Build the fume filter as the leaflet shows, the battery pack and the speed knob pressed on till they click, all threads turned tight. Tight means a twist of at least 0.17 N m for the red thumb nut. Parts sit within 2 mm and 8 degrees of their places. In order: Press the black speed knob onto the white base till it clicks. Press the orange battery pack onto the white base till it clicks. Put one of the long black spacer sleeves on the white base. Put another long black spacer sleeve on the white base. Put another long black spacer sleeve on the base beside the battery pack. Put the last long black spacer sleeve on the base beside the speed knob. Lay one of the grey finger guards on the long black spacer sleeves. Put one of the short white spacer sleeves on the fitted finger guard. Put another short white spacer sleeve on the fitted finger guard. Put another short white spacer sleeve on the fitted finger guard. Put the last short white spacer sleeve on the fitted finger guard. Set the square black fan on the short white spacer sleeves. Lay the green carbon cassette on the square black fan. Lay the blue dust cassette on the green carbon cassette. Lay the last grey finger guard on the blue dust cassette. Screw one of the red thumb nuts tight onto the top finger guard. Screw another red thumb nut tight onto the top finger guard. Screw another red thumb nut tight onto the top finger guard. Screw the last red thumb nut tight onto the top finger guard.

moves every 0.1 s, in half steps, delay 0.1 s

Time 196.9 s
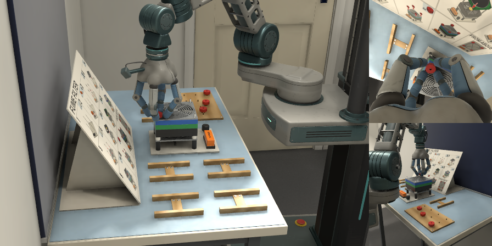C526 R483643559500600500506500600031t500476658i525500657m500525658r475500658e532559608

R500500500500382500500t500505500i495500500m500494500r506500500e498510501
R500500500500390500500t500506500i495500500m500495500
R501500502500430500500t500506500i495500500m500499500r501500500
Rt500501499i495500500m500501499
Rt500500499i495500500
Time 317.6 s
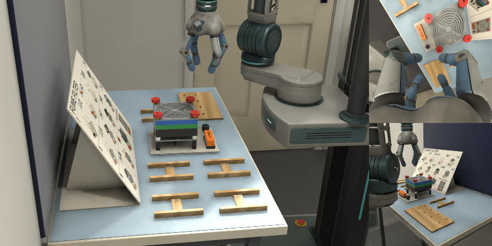C526 R516618590499600500451500587060t500460658i539500657m500539658r461500657e565546643

hold
hold
hold
hold
hold
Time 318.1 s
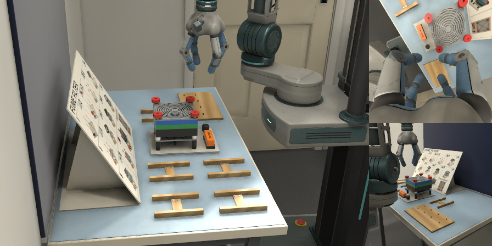C526 R516618590499600500451500587060t500460658i539500657m500539658r461500657e565546643

done
